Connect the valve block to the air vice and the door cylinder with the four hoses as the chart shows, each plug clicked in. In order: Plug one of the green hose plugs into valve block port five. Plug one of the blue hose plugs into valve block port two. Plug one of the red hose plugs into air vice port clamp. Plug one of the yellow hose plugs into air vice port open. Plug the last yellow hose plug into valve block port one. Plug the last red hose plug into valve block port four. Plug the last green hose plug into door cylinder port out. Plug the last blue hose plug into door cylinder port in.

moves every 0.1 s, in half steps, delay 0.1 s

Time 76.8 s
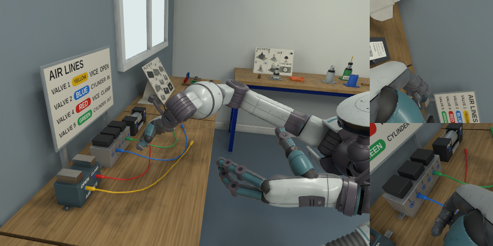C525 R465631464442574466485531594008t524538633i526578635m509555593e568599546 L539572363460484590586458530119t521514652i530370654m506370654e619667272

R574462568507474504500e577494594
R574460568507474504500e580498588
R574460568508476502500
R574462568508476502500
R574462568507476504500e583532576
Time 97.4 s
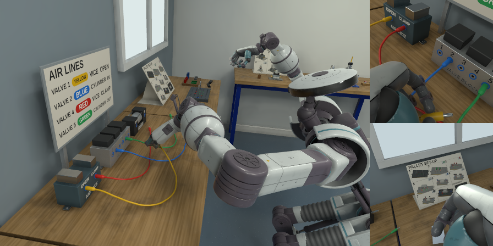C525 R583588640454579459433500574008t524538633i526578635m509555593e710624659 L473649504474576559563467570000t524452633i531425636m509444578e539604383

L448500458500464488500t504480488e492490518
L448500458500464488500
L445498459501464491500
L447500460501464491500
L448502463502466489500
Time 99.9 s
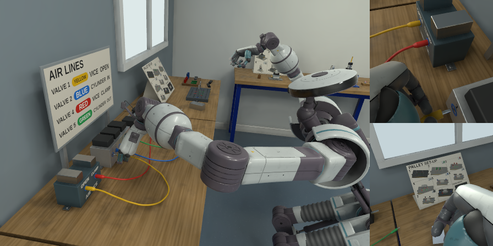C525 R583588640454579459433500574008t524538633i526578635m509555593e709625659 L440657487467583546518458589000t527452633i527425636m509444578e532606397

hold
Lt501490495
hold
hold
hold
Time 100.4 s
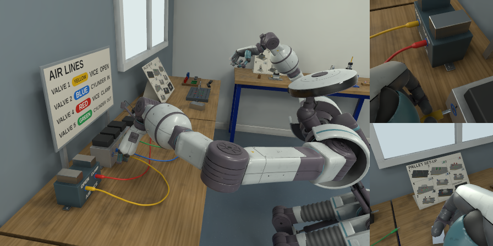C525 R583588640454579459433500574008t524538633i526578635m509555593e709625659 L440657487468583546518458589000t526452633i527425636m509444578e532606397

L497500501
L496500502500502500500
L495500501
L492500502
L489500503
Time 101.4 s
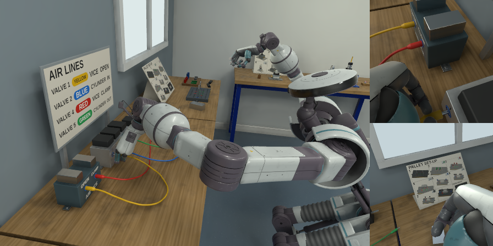C525 R583588640454579459433500574008t524538633i526578635m509555593e709625659 L438657487468583546519458589000t526452633i527425636m509444578e531606398

L497500501t502483489i503516491
L492500502t502481488i504518490
L489500503t502480487i504519489
L486500504
L484498507i500520488
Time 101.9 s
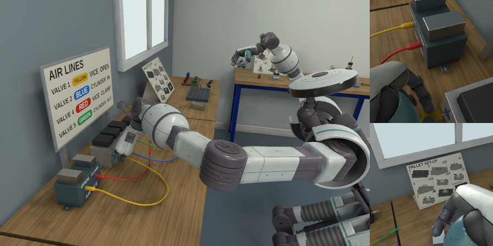C525 R583588640454579459433500574008t524538633i526578635m509555593e709625659 L437657487468583546518458589000t523451632i529424636m509444578e531606399

L484498507
L483498506
L482498508t508481488i494521487
L481502510
L482504511
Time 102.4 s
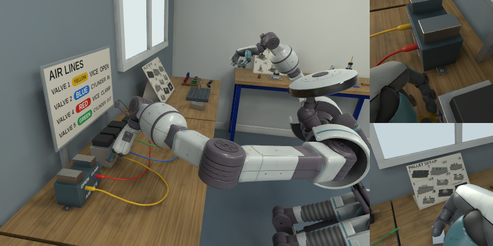C525 R584588640454579459433500574008t524538633i526578635m509555593e709625659 L434656487467583546518458589000t520451633i532424636m509444578e530606401

L488506509t510480487i501520489
L489504507
hold
hold
hold
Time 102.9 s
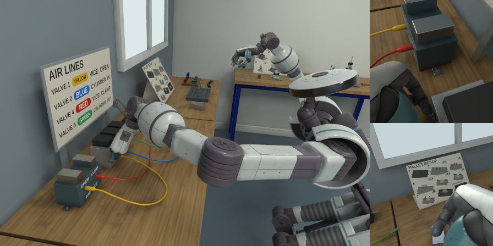C525 R584588640454579459433500574008t524538633i526578635m509555593e709625659 L432656488468583546519458589000t525452633i526424636m509444578e529606403

L496504502
hold
hold
hold
hold
L496504502t503481488i503518490
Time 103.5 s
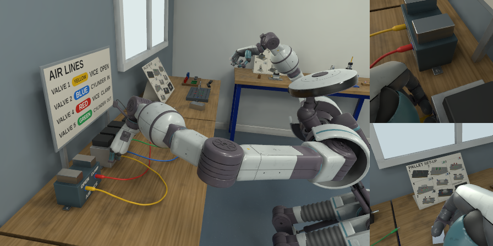C525 R584588640454579459433500574008t524538633i526578635m509555593e709625659 L432656488468583546519458589000t526452633i527424636m509444578e529606402

L499504502t501491495i501509496
L506506501501498503500t500501500i501500500
L514508499501496505500i500499500
L526510494502492508500
L532508493503490511500t500502500i500498500
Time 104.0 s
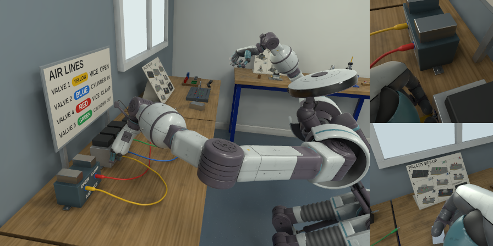C525 R583588640454579459433500574008t524538633i526578635m509555593e709625659 L434657488464581546518458589000t526453633i527423636m509444578e530607399

L527508493503492511500t500503500i500498500e511500474
Re503498499 L519508495502494508500t500505500i500496500e507496483
L509506496501496503500t499505500i499498500
hold
Lt499503500i500501500m500501505
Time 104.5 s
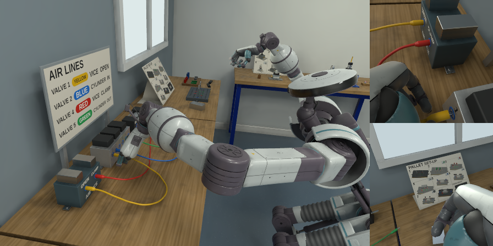C525 R583588640454579459433500574008t524538633i526578635m509555593e710624659 L439658487456577545516457589007t526459633i526420636m509444578e532607395

Lt498498500i500503499m500502515
Lt499495500i501506499
Li501506499
Lt500497500i501505500
Lt500503500i501505500
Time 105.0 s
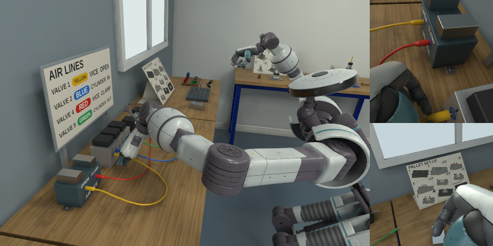C525 R583588640454579459433500574008t524538633i526578635m509555593e710624659 L439659487456578545516458589000t524456633i527426635m509446593e532607395

Li501505500
Lt500497498i500503498m500500499
Lt501489495i501507495m500500496
hold
Lt501490496i501508496m500500496
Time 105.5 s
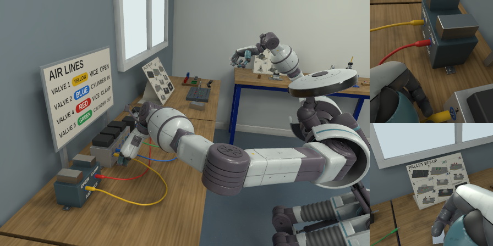C525 R583588640454579459433500574008t524538633i526578635m509555593e710624659 L439659487456578545516458589000t524456632i527430634m509445590e532607395

Lm500500496
Li502509496m500500496
Lt502489495i502510495m500500496
L499500502t502488495m500500496
L495500501i502511494m500500496
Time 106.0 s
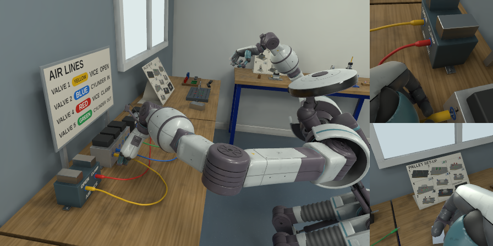C525 R583588640454579459433500574008t524538633i526578635m509555593e710624659 L439659487456578545516458589000t524456633i527430635m509445584e532607395

L490500501t502486494i502512494m500500496
L486500501t503483492i503515492m500499497
L482500503t504482490i504517490m500499498
L479502504t504480489i504520489
L476502505t505479488i504520488
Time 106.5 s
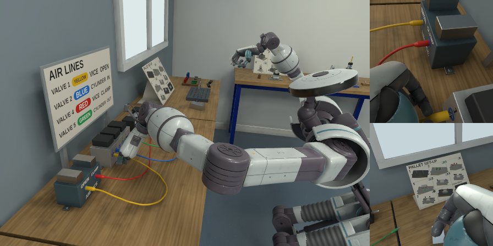C525 R584588640454579459433499574008t524538633i526578635m509555593e710624659 L438658487456578545516458589000t522455633i527429635m509444579e532607396

L475502504
L472502505
L475504507
L471504506
L468504507
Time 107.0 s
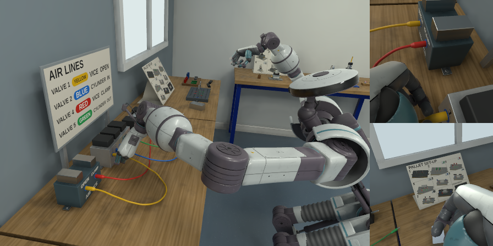C525 R584588640454579459433499574008t524538633i526578635m509555593e710624659 L436658487456578545515458589000t519454632i527429635m509444579e531607398

L468506507
L468506507
L468506507
L495508501500500500500
Lt512481491
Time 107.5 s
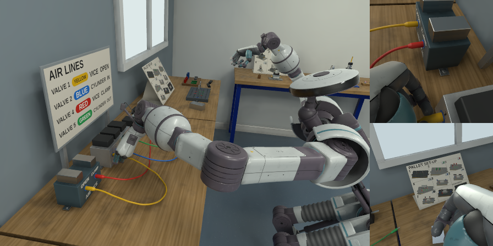C525 R584587640454579459433499574008t524538633i526578635m509555593e710624659 L435658487455578544515458589000t515454631i528429636m509444579e531607398

hold
hold
hold
hold
L498504503500502500500
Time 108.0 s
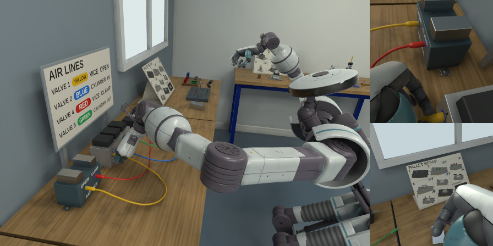C525 R584588640454579459433500574008t524538633i526578635m509555593e710624659 L435658487455578544515458589000t517454632i528429636m509444579e531607398

L503504502
L503504502
hold
hold
L500500500
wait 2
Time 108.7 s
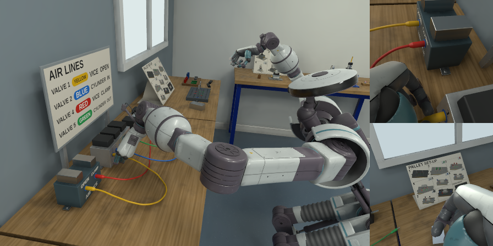C525 R583588640454579459433500574008t524538633i526578635m509555593e710624659 L435658487456578545515458589000t518454632i528429636m509444579e531607397

hold
Li503519488
Lt507489495i501511493m500501505
Lt506500499i500500497m500501511
Lt505505501i499494500m500499510
Lt505506501i499493500
Lt504505501i499494501m500500505
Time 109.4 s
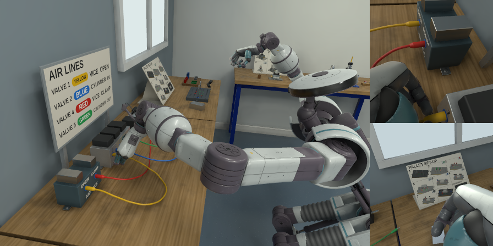C525 R584588640454579459433500574008t524538633i526578635m509555593e710624659 L436658487456578545516458589004t523459633i527424635m509444590e531607397

Lt502503501i499498500
Lt500501500m500501501
L503496499t499499500i500501500m500501500
L506492497
L512484495
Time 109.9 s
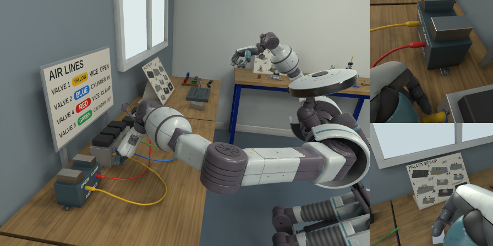C525 R583588640454579459433500574008t524538633i526578635m509555593e710624659 L436657487456578545516458589006t524461633i526423635m509446593e532607397

L518472497499502502500
L522462506498506503500t500502500i500498500
L525456524495512504500
L529460549494518506500t500503500i500497500
L530472575492524509500
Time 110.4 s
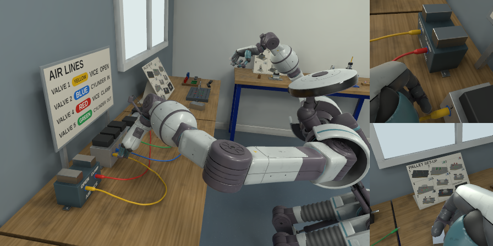C525 R583588640454579459433500574008t524538633i526578635m509555593e710624659 L442648490456577546523460589008t524462633i526421635m509446593e533604395

L530486592491528511500e488484537
L532496597490530513500e486484545
L533502598490528513500e487488543
L533508598490530513500e485496547
L532508600492530514500e485494549
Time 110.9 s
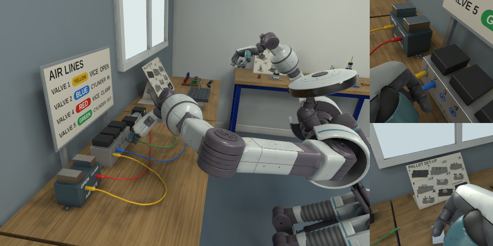C525 R583588640454579459433500574008t524538633i526578635m509555593e709625659 L451646518461577550552474581010t524463633i526420635m509446593e529600408

L534510601492530514500
L534508601492530514500
L535510599492528514500
L532510597492528514500e489494558
L527516592493528512500
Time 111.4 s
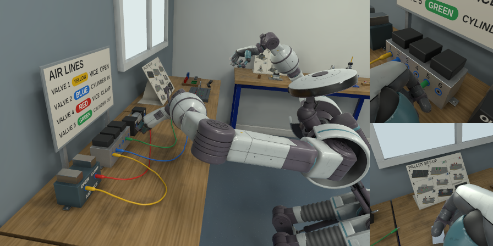C525 R583588640454579459433500574008t524538633i526578635m509555593e710624659 L461649545465577553575489566010t524463633i526420635m509446593e525599424

L522522585494524510500
L515534574495520509500
L506540561496516507500
L500540548497512505500
L499534537497510505500
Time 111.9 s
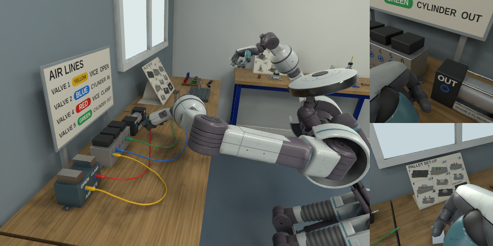C525 R583588640454579459433500574008t524538633i526578635m509555593e710624659 L464657563469578554585498552010t524463633i526420635m509446593e523601435

L499526522500506504500
L499514513501504503500
L500506504
hold
hold
L491506508500496500500t500501500e500498516
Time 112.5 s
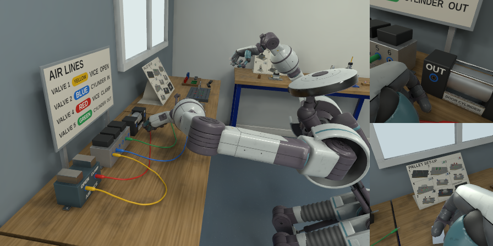C525 R583588640454579459433500574008t524538633i526578635m509555593e710624659 L464662568469578555587500549010t524463633i526420635m509446593e522605440

L482514519500492500500e498502538
L474524533500488500500
L471530538500488500500
L477526531500490500500
L485518517
